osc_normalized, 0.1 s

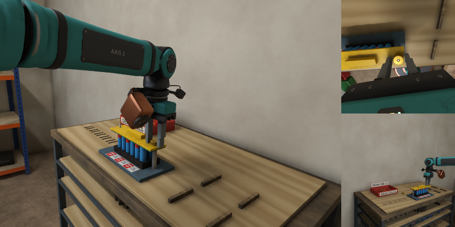R 481 -146 113, 0 0 -100, -50 -86 0, 35. Base. Camera -169 -297 377, 95 16 -26, 18 -98 5

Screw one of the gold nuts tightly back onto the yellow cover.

[0.000, 0.000, 0.000, -0.001, 0.000, -0.275, 0.68, 0.000, 0.000, 0.000]
